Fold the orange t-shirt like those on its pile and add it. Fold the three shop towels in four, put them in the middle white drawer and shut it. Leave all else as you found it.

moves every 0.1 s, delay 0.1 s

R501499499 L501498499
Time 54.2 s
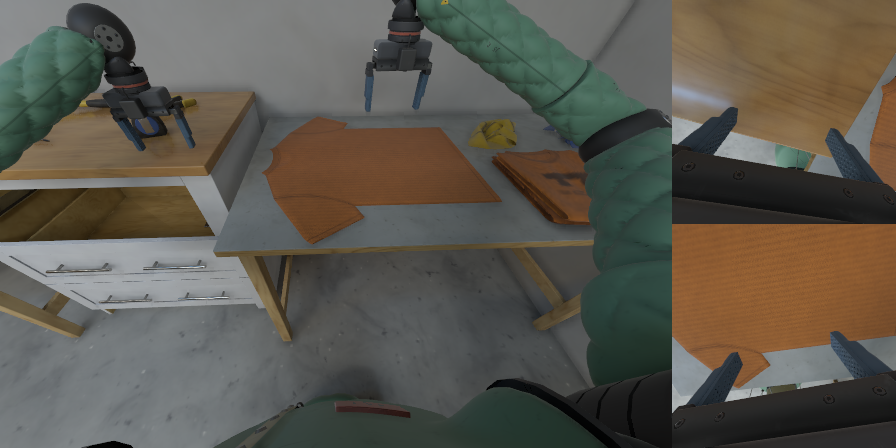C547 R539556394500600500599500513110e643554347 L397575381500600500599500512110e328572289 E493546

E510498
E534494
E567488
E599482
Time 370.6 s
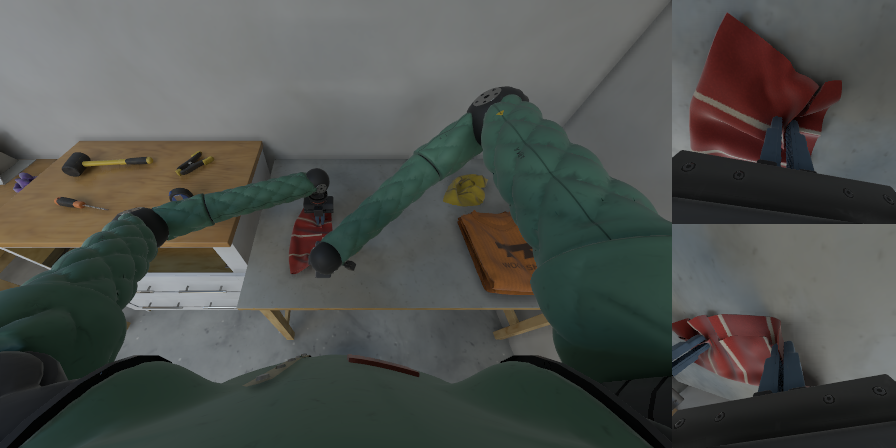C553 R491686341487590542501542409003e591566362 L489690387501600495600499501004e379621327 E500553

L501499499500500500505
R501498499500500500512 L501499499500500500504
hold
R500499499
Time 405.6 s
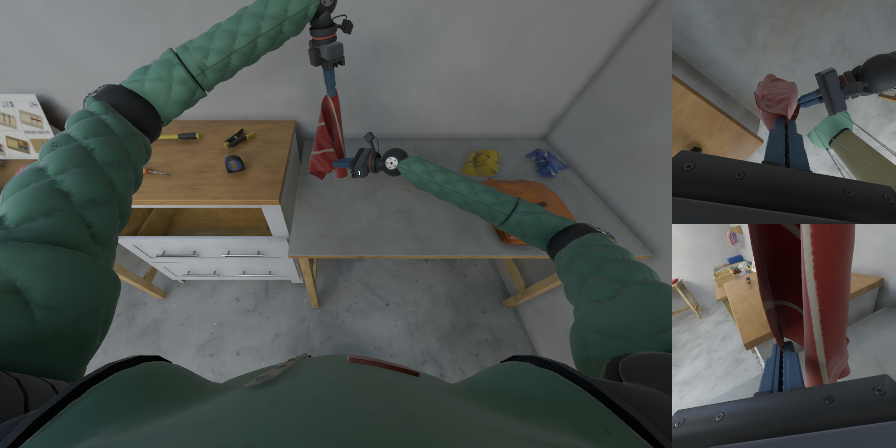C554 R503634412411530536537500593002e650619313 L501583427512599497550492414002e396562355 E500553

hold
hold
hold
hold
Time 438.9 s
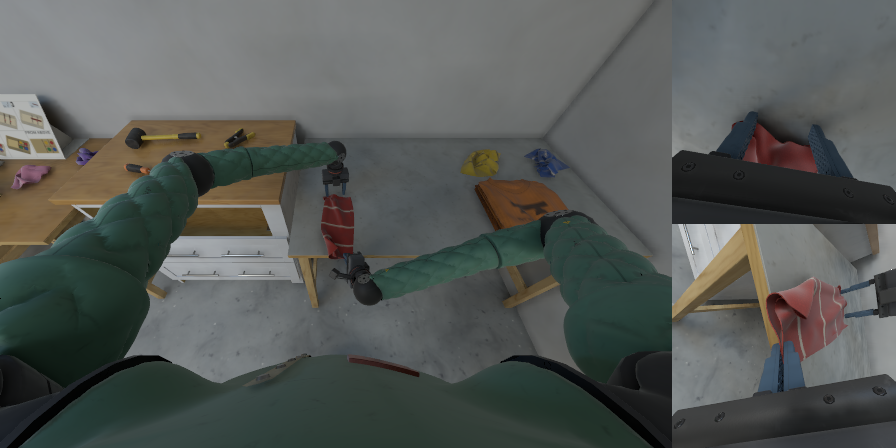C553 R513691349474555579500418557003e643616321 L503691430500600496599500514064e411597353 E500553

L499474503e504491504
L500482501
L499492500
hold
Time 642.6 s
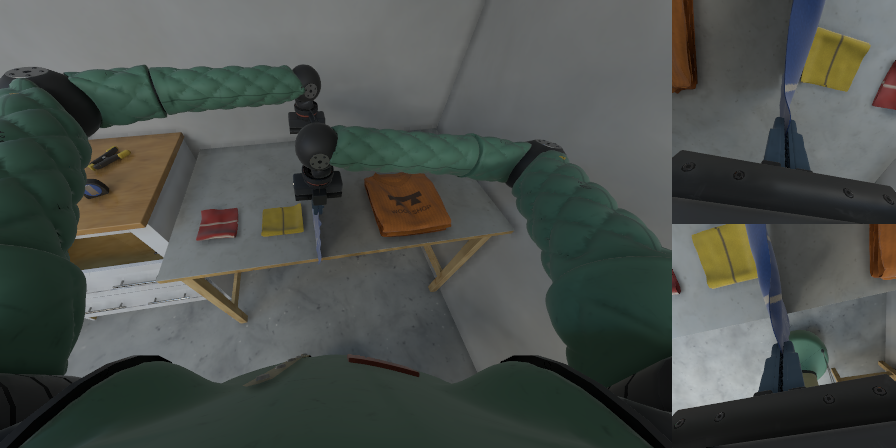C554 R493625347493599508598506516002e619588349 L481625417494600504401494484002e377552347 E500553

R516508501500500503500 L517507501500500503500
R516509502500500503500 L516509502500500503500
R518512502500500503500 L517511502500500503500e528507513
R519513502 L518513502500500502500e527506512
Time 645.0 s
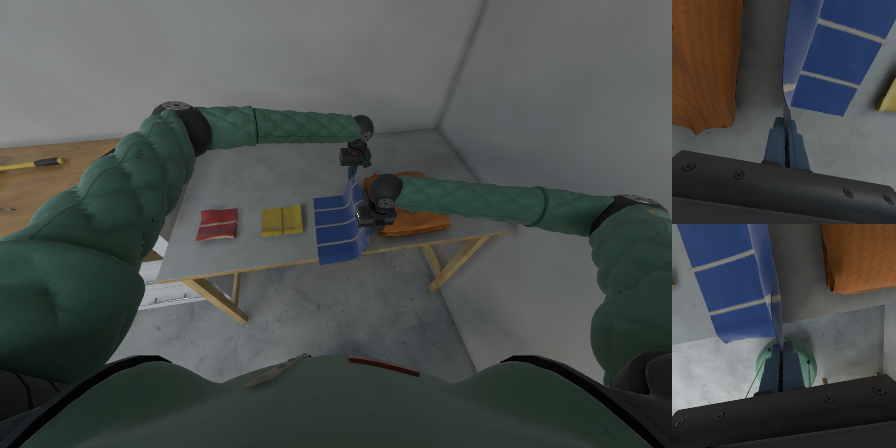C554 R531661353489599507598509517002e658599317 L519661423490599504402491484002e417572361 E500553

hold
hold
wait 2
R498498499
hold
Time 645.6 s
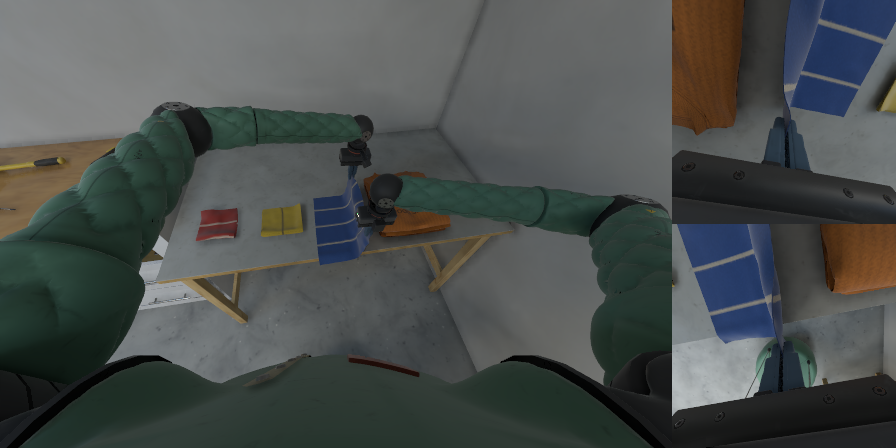C554 R531661353489599507598509517002e658599317 L519661423491599504402491484002e417573361 E500553

hold
hold
hold
R495502498501500494500 L495502498501500494500
R490506497502500488500 L491505497502500488500
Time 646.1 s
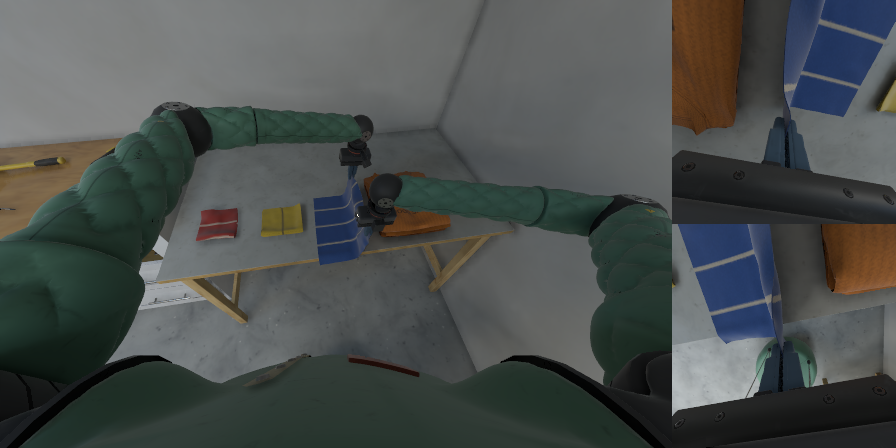C554 R531661353491599507598508517002e657599317 L519661423492600504402493484002e417573361 E500553

R484508497503500485500 L486508498502500486500
R483508497503500485500 L486508497502500486500
R483509496503500486500e461505529 L485510496503499486500e472520486
R484509496502500486500 L485510496503500486500e472521486
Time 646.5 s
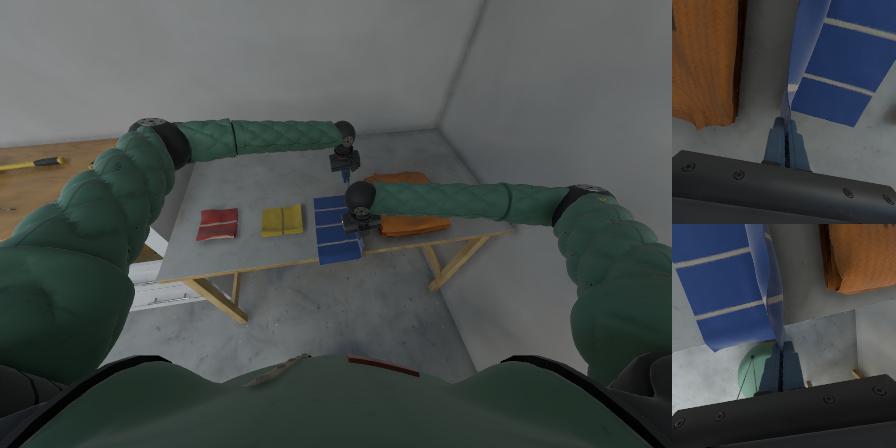C554 R525665352511599511598487517002e645602328 L515665422512599507402513484002e404579356 E500553

R482511495502500486500 L483511496502500486500e470522483
R479512494502500487500e453500528 L480511496502500486500
R478513495503500487500e450485534 L479512496502500487500
R478513495502500487500e446476536 L478514495502500487500
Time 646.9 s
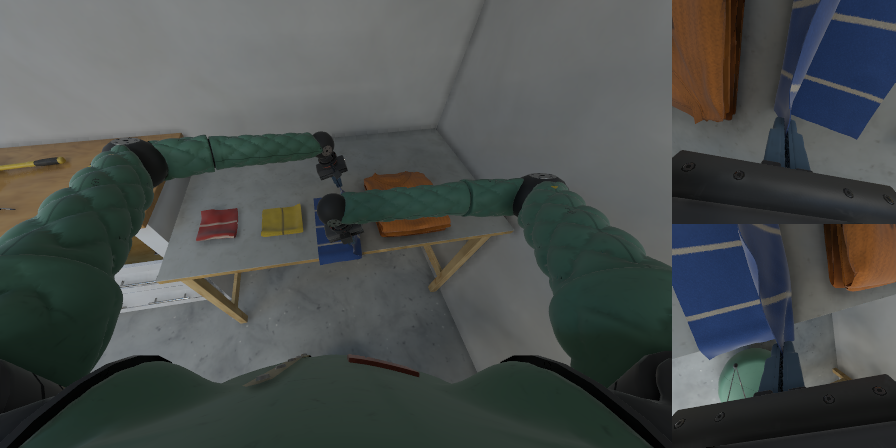C554 R517671351531594515593467516002e627603339 L507671421532594510407533485002e388586349 E500553

R479512495502500488500e447479530 L480513495502500487500
R480512495502500489500e447482525 L480513496502500488500
R481513495502500489500e447485521 L482514496502500489500
R481514495501500490500e446486518 L482514496502500490500
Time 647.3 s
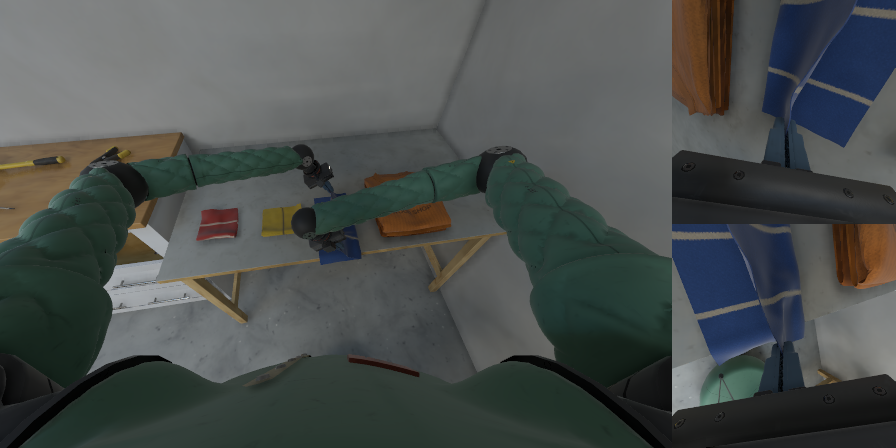C554 R509677349547586518586450514002e605594352 L499677420548587513414550486002e377595339 E500553

R482514495501500492500e450488514 L483513496502500491500
R482514495501500493500e451489511 L482514496501500492500
R482513495501500493500e452491508 L482514495501500493500
R483512496501500494500e455491506 L484513496501499494500
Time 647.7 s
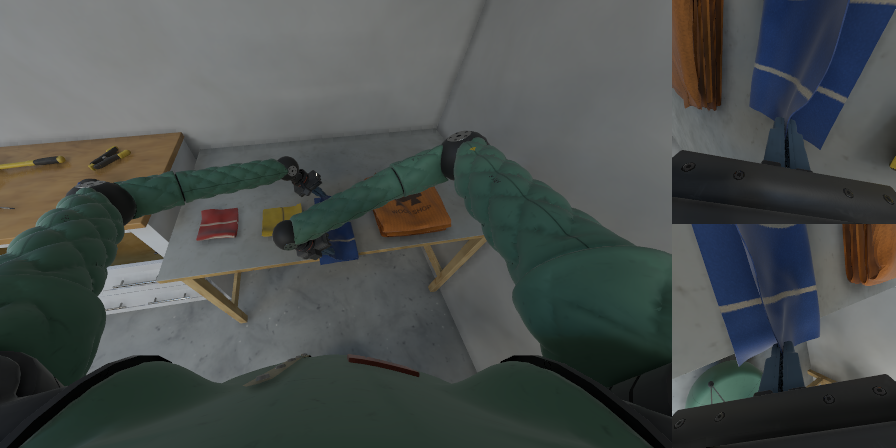C554 R501684347558579519578439513002e583588359 L491684418559579514422561487002e369602330 E500553

R490508497e472495503 L491508497
Re489498501 L498502498501500499500
L503497499
R503498498500500500500
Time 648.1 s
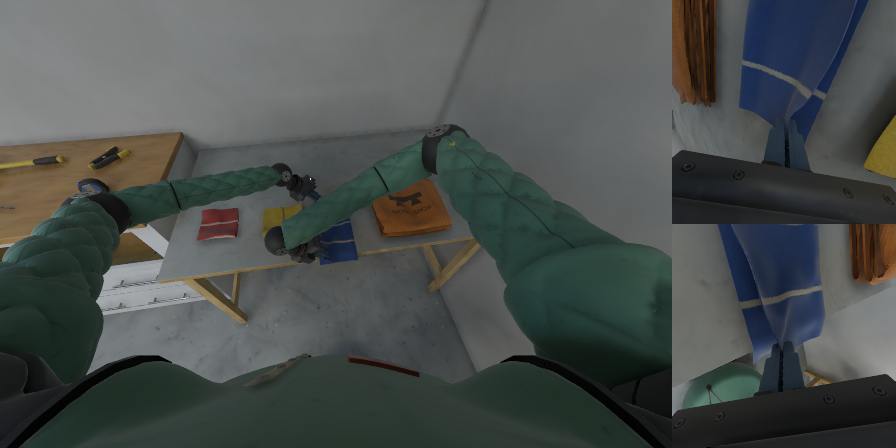C554 R497687347561577520576436513002e572585361 L488687418563576516424564488002e366606326 E500553

hold
hold
R500499499
hold
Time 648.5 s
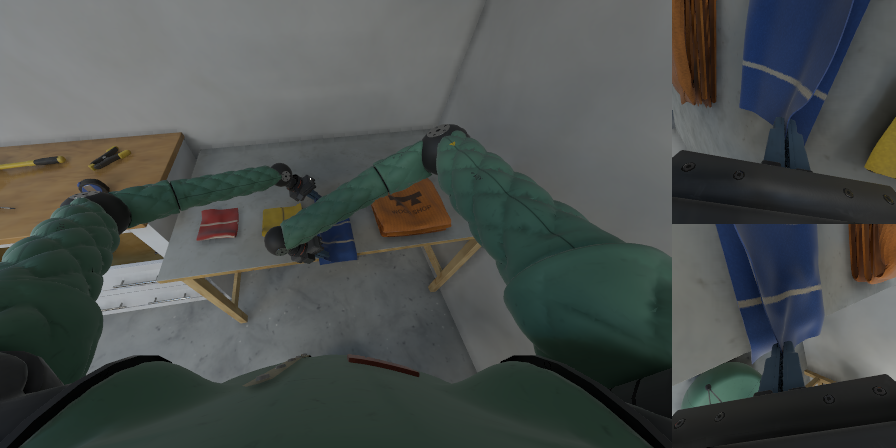C554 R497687347561577519576436513002e571585361 L487687418562576516424564488002e365606326 E500553

hold
R502499499
hold
hold
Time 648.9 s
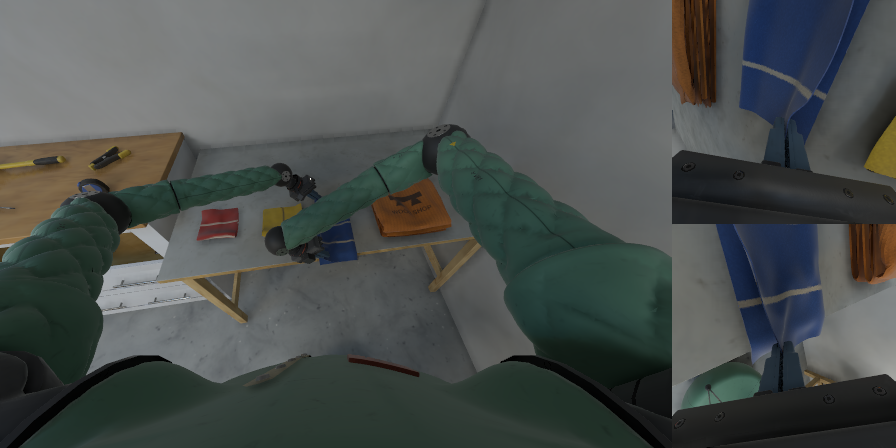C554 R497687347561577520576436513002e572585361 L487687418562577516424564488002e365606326 E500553

hold
R501502499501500498500 L501502499500500498500
R502506499501500497500 L501506500500500497500
R502506499501500497500 L501506500
R502502500500500499515 L502501500501500499505
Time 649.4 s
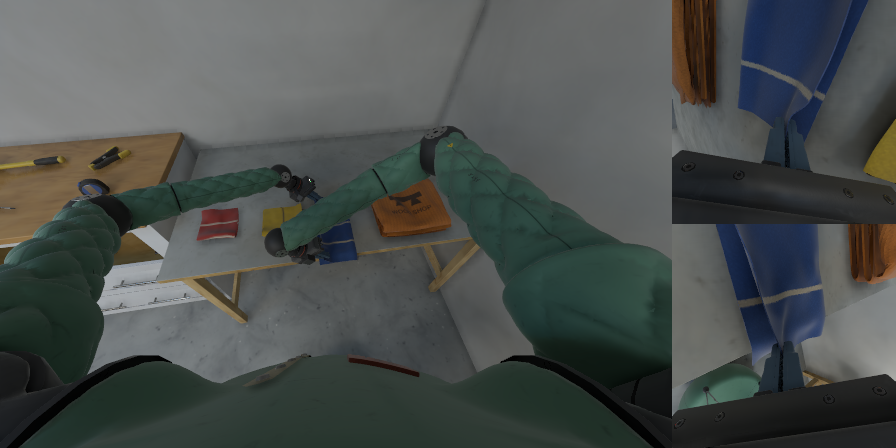C553 R498689347563575520574434513002e570586361 L487689418564575516426566488002e366608325 E500553

R502499499500500500505 L503499499
R503498499500501500508 L503497499500500500506
R503497499 L503496499
R503496500500500500503 L503496499500500500506
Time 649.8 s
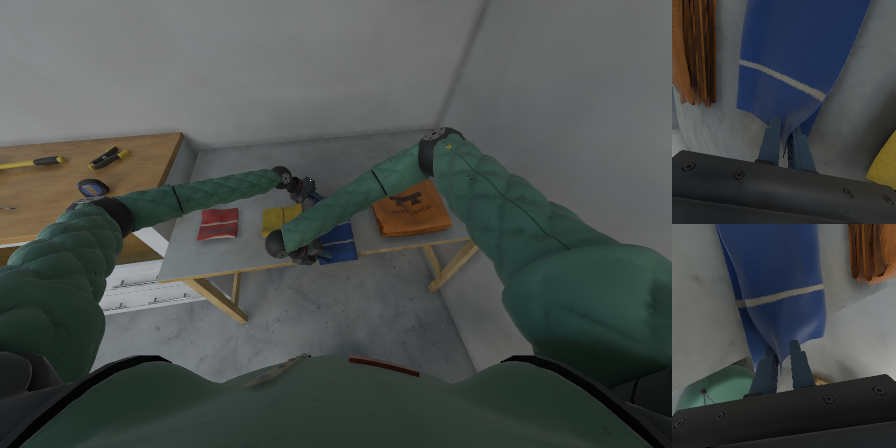C554 R498689347564574520574433512013e570587361 L488689418565574516427567488010e366609325 E500553

R503496499 L503496499
R502496499 L502496499
R497496499 L497496499
R491495498 L492495498
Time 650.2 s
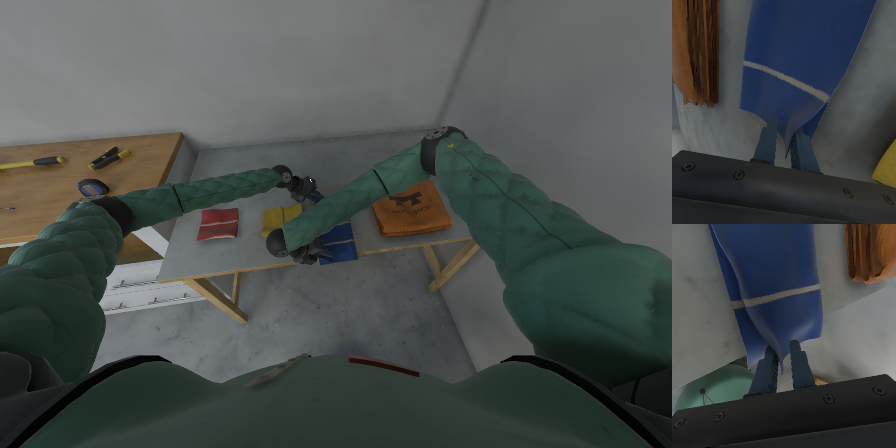C554 R499688347564574520574433512016e571586361 L489688418565574516427567488016e366608325 E500553

R486495496e483500500 L487494496
R484495496500500500505e476491502 L484494495500500500505
R484494496e473484503 L483494496
R485494496e478488502 L485494497
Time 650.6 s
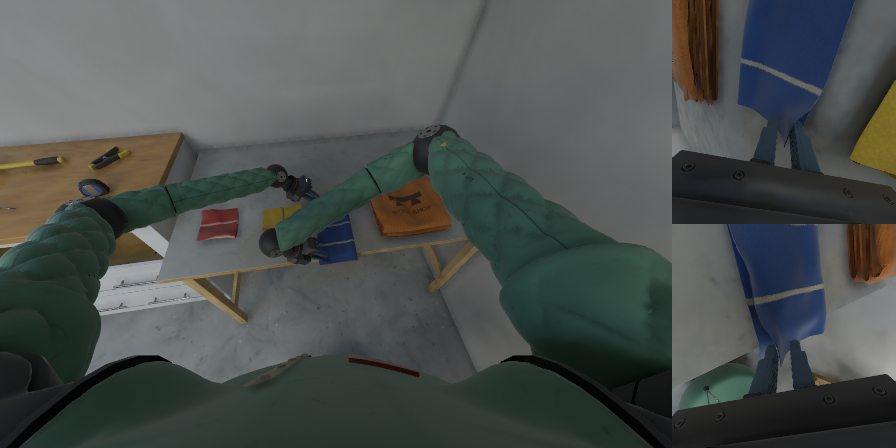C554 R493687346564574520573433512016e564584361 L483687417565574516427567488016e362607322 E500553

R491496497500500500497 L491496498500500500497
hold
L502498499
hold
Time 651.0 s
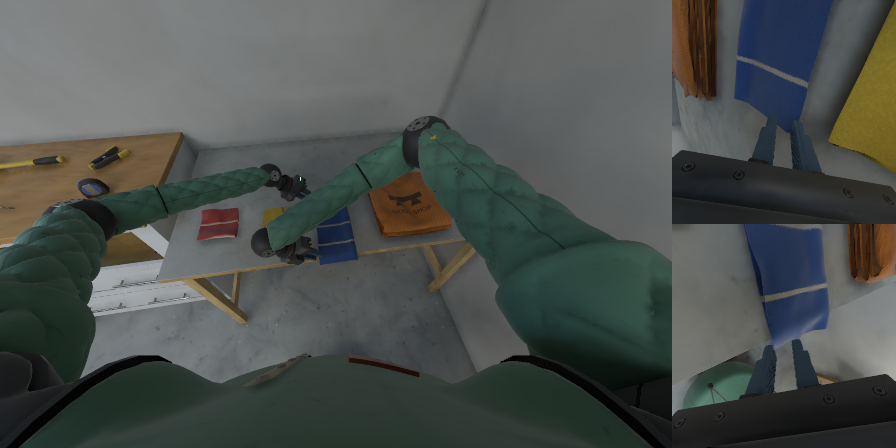C553 R490685345564574520573433512018e559581362 L479686417565574516427567488018e360606321 E500553

hold
hold
R503488498499500507503 L493488494500500500503
R507478497498500514506 L486479490500500500506e488490494
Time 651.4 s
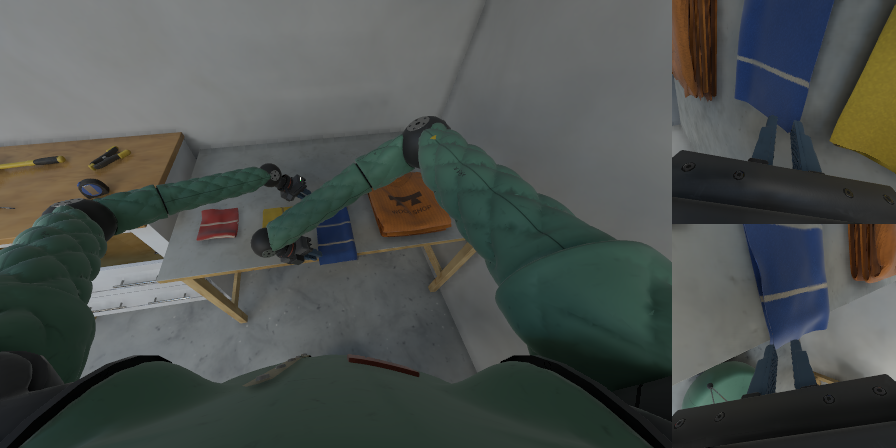C553 R489686345564574520573433512018e559581362 L479686417565574516427567488018e360606320 E500553

R510477497498499517500 L486477488500498500500
R511484496498497515503 L491481487498496500500
R512488497498494513500 L492485486496492499500
R512491498498491512500 L494487485494488498504
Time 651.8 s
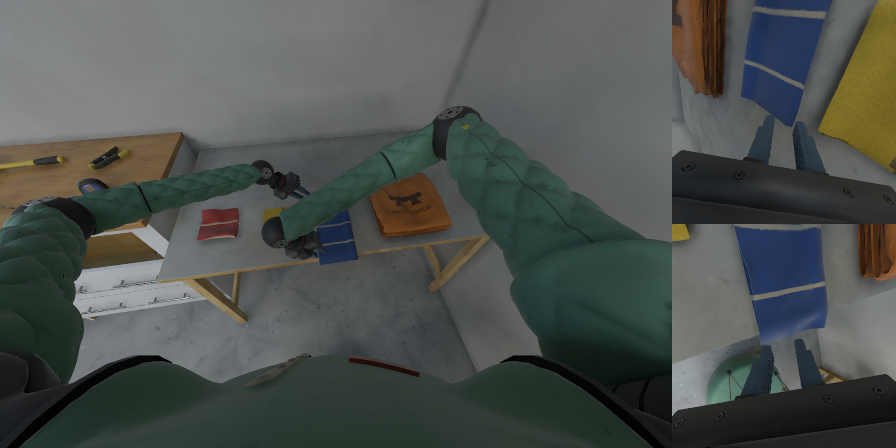C553 R493678344546587518586451516027e577575363 L473678412565574517427567485024e352600316 E500553

R512492498499489511500 L494489483492486498500
R513493498499489511505e536490495 L496489481492486497500
R515494498499489511500e537491493 L497490479492486497500
R516494498499489511500e541493491 L499490478493486498503
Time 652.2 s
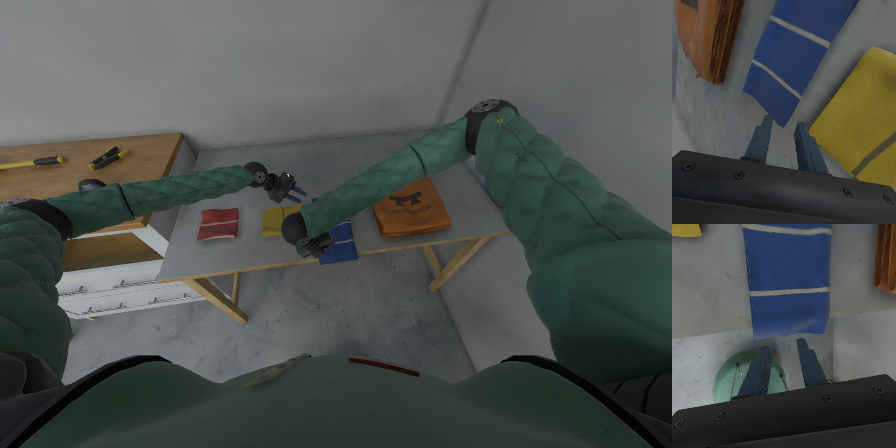C553 R498675344528594522589467530032e593571361 L470673405564574522435567464028e346597311 E500553

R516495498499489511500e542495489 L499491478493485498500
R516495499499489511505 L500492478492485498500
R516496498498489510500 L500493477492486498500
R515497498498488511500 L501494476492486498504
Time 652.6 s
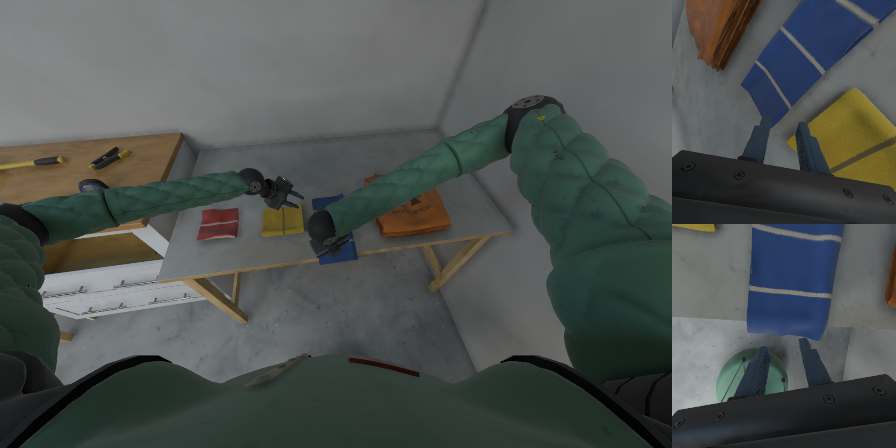C553 R504673344508597524587482545037e611568357 L469670397561575528448563443031e340594306 E500553

R514497498499489511500 L501496477493486498500e496502493
R514497498500489510504 L503497477493485497500
R512498498503489506500 L504497479495487498500
R512500498506489502503 L504499479497489499504
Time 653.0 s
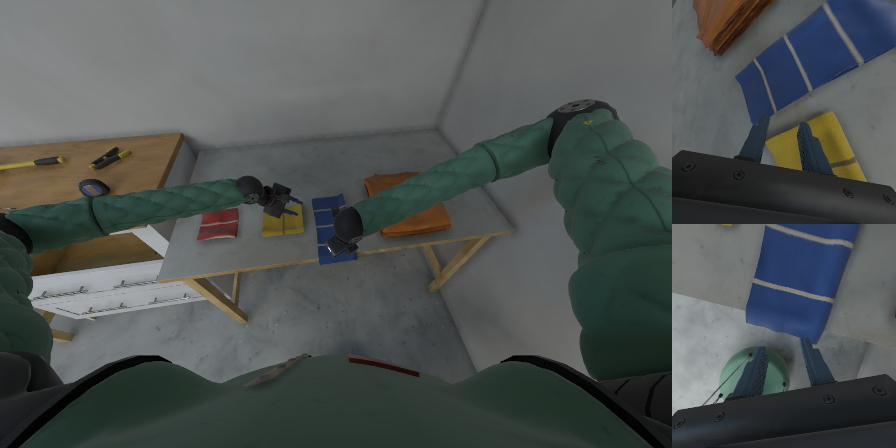C553 R510672343489597522580496560041e629567349 L469668387557576532464558427035e337595301 E500553

R512500499508489499500e507495496 L504500478498489499500
R511500499511490497500e502494500 L505500478499490499500
R512500498512490496500e499497500 L506499477500490499500
R513500498512489495504e503501498 L507499478501490499503
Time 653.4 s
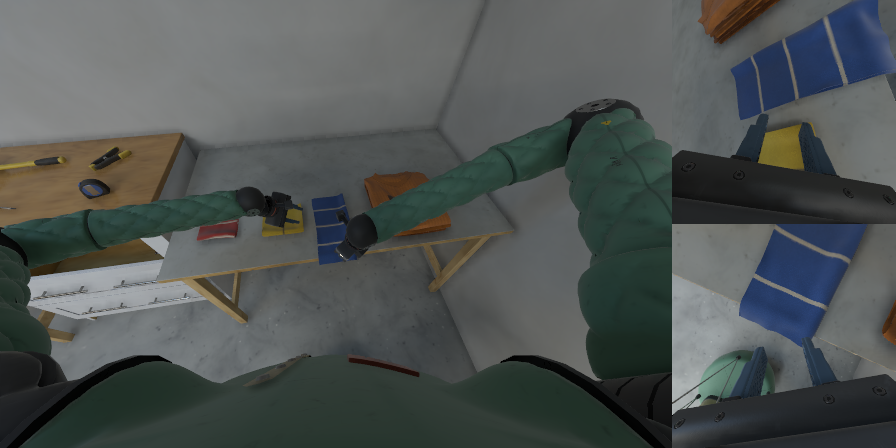C553 R514672343485594531569487572044e633565347 L471669378552576538478556420039e335599295 E500553

R512501498512489495500e508510495 L508500477501490499500
R512502498512490495503e512519491 L508500478501491499500
R511502498512490495500e510517492 L508502477500490500500
R509501498512490496500e509515492 L507501479500490500504
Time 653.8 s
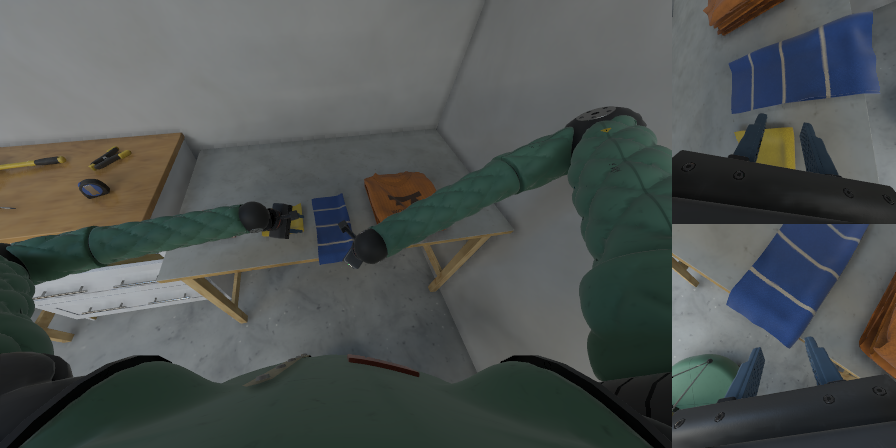C553 R519673343485588545555469578051e637569345 L473669369547575547491557418042e335606290 E500553

R508502498512489496500e513520488 L507502478501490499500
R508502498512489495504e515524485 L507501478501490499500
R506502498512490495500e514525485 L508501478500491499500
R504503497513490496500e514525485 L509502479501491500503
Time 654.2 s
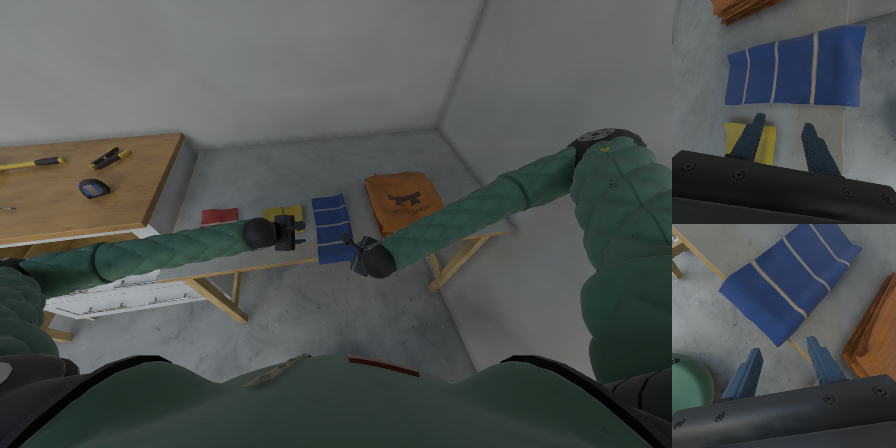C553 R523674343483580557539452579055e642577340 L476670360540574554504557418046e337614286 E500553

R503503497513489496500e512524484 L509502480503492501500
R502503497512489496505e512522484 L510502480505494503500
R501503497512490496500e512523483 L511505479507495504500
R501504497512490496500e512524481 L513506479508496505503
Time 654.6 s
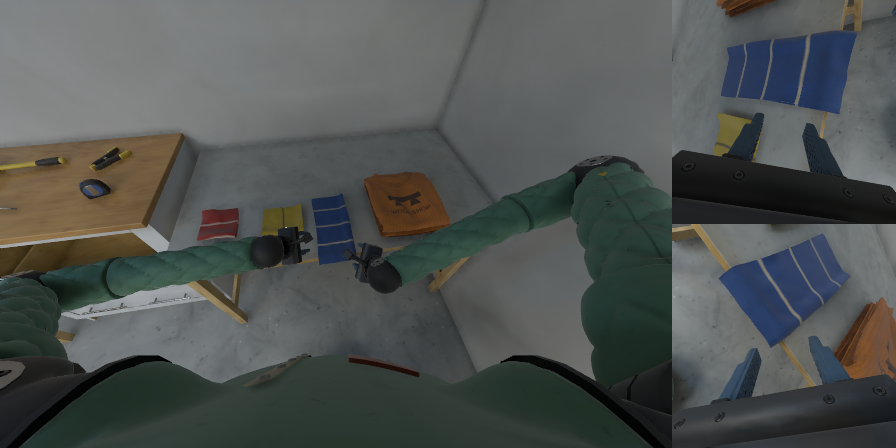C553 R524676342478570568523436573060e647588333 L479671351533572561513560421049e341623284 E500553

R500505498512489496500e512521481 L514506480508496505500
R499506498513489495504e510520483 L516508481508496505500
R500507497513490495500e507516487 L517510483508497505500
R499509497512490496500e506514488 L516512484508497505504
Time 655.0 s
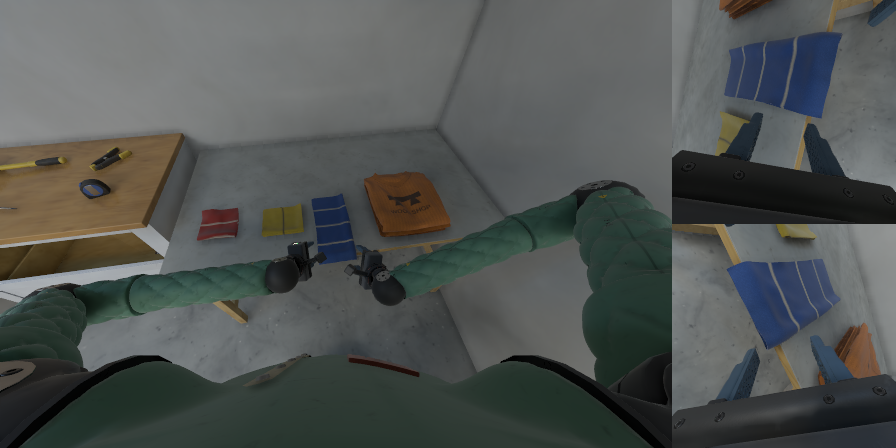C553 R523678342471559576507422563064e652598325 L485675343524567571512570430052e349636282 E500553

R498511497511490496500e510517483 L516514486508496505500
R498513497510491497500e509519481 L515516489509496505500
R498522497506494498500 L516525492512496505500
R497529497502498499505 L515532493513497505500e525525493
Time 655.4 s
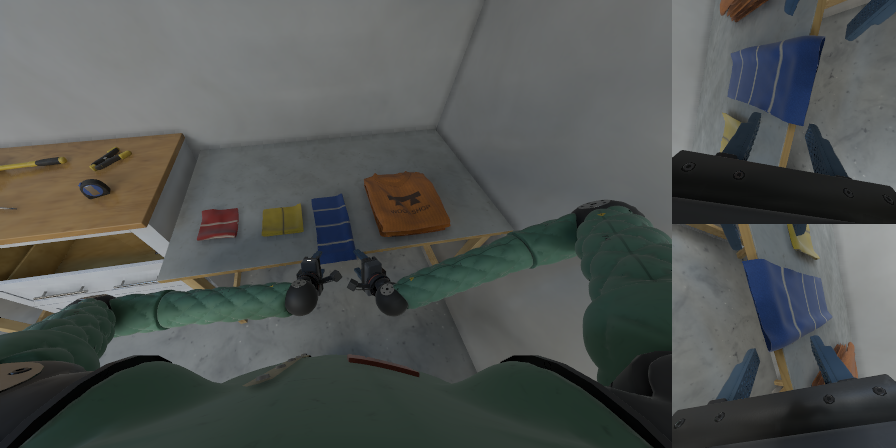C553 R523684341463548580494413549064e655606318 L492681338515559579510579440056e359648280 E500553

R497519497 L509522496509498503500
R499506498
R499499499500500500497
hold
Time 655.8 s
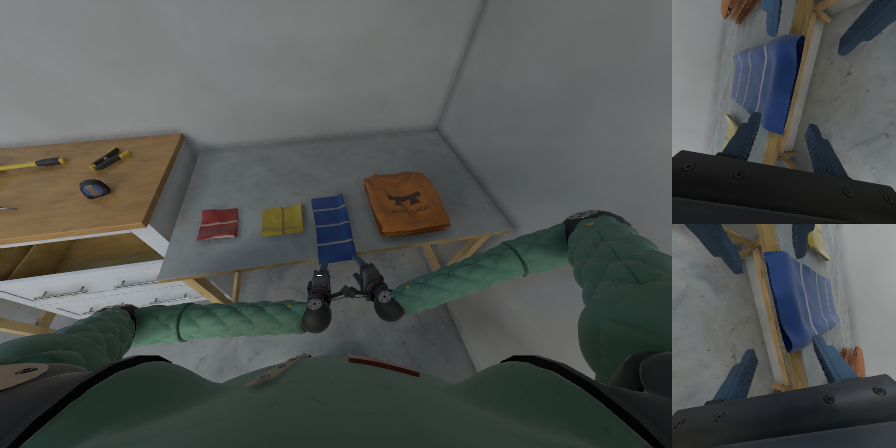C553 R522692340462547580492412547069e653611317 L496690336510548587508587451056e366655277 E500553

hold
R500499499
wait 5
L499499500
hold
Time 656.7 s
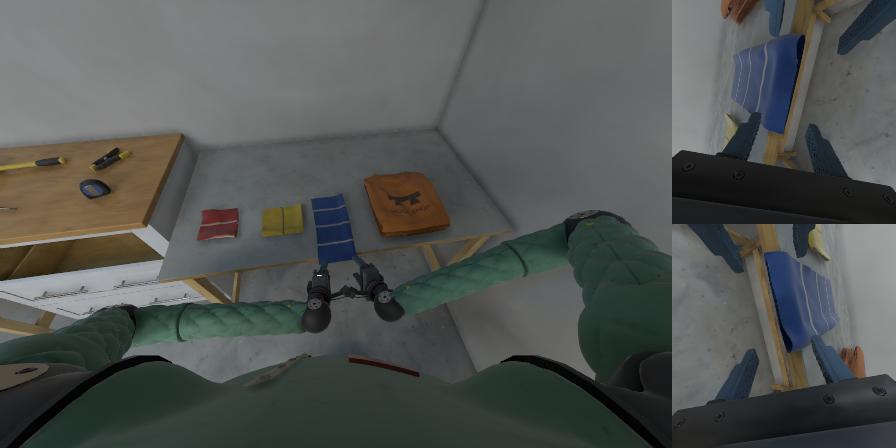C553 R522692340462547580492412548066e653611317 L496690336510549587508587451056e366655277 E500553

hold
hold
R498500509 L498503507500500500505
R496501518 L497506516500500500504
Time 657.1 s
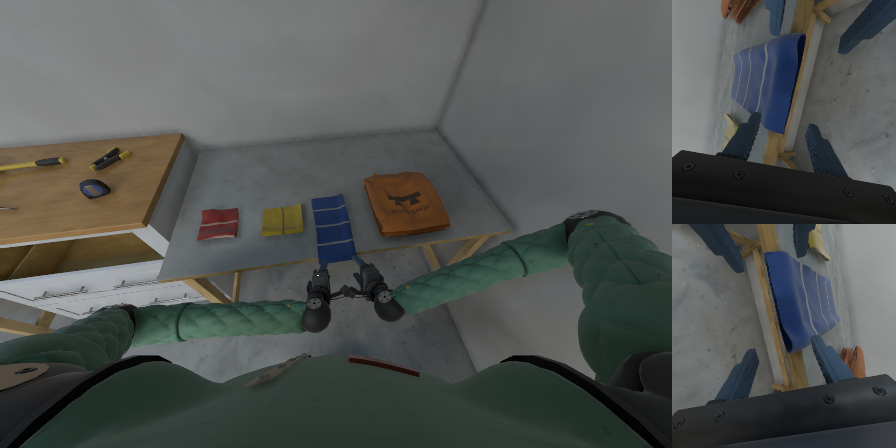C553 R522692341462547580492412548066e653611317 L496690337510549587508586450056e366655277 E500553

R494502521e493495510 L496507520
R494502521500500500503e492495511 L496507520500500500497
R496500517e494495509 L497504516
R498499514500500500495 L497500513500500500492
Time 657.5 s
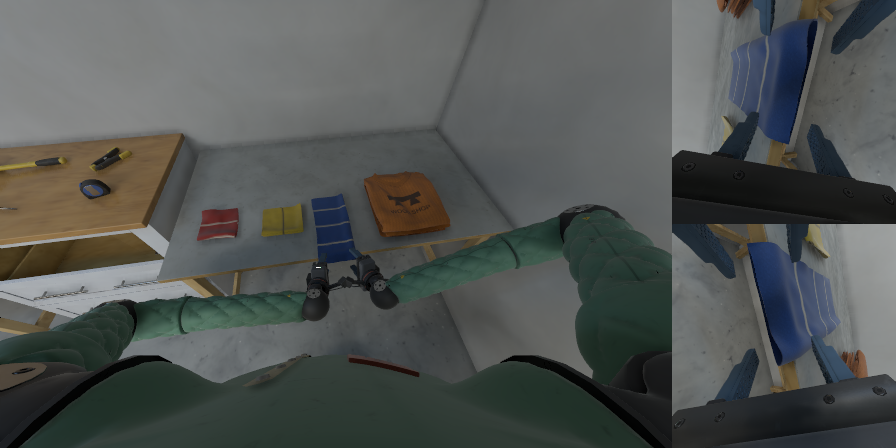C553 R519693350462547580492412547066e650609320 L494694345510549587508586450061e366653279 E500553

R498498511 L498498511
R498498509500500500485 L499498509500501500494
R499497505499500500500 L499497505
R500496501498500500494 L499497500499500500494
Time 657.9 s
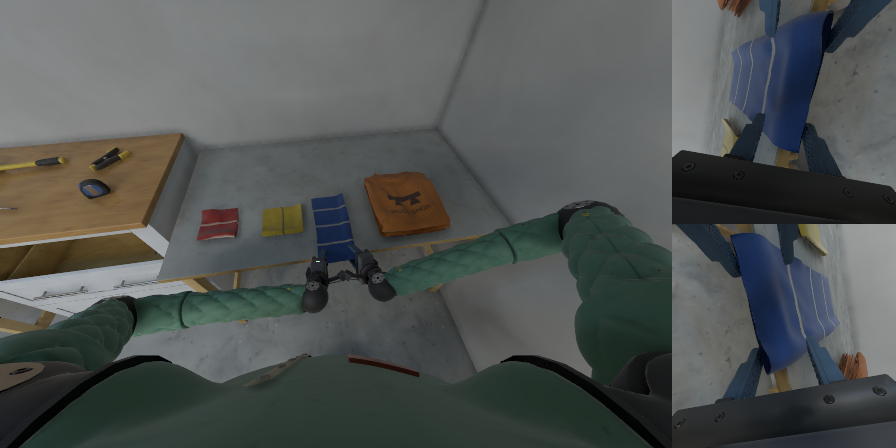C553 R519693355462547580492413548054e649608322 L494694350511549587508586450047e365652282 E500553

R500496498498500499500 L500497498
R499496498498500499493 L500496498499500499493
R499496498498500500500 L500496498498500499500e500497506
R500497498498500500493 L500496497498500500493e500497506
